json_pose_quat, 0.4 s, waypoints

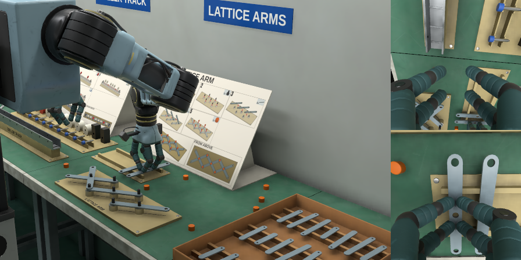R 423 59 31, 0 1 -100, 0 100 1, 1, tips 18 -9 129, 19 8 129, -19 8 129, -19 -9 129. L 327 336 131, 2 -14 -99, 100 9 0, 23, tips 19 20 131, 19 -20 131, -19 -20 132, -19 20 131. Base. Camera -491 -1167 662, 63 70 -32, 74 -67 1
{"right": {"position": [0.423, 0.059, 0.031], "rotation": [0.000, 0.002, 1.000, 0.003], "gripper": 0.001, "thumb": [0.018, -0.009, 0.129], "index": [0.019, 0.008, 0.129], "middle": [-0.019, 0.008, 0.129], "ring": [-0.019, -0.009, 0.129]}, "left": {"position": [0.327, 0.336, 0.131], "rotation": [0.053, 0.674, 0.735, -0.046], "gripper": 0.023, "thumb": [0.019, 0.020, 0.131], "index": [0.019, -0.020, 0.131], "middle": [-0.019, -0.020, 0.132], "ring": [-0.019, 0.020, 0.131]}, "base": [0.000, 0.000, 0.000]}

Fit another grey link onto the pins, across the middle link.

{"right": {"position": [0.387, 0.042, 0.055], "rotation": [0.001, -0.101, 0.995, 0.003], "gripper": 0.000, "thumb": [0.018, 0.002, 0.123], "index": [0.019, -0.011, 0.118], "middle": [-0.019, -0.011, 0.118], "ring": [-0.019, 0.011, 0.119]}, "left": {"position": [0.328, 0.335, 0.131], "middle": [-0.019, -0.021, 0.131], "ring": [-0.019, 0.021, 0.131]}}
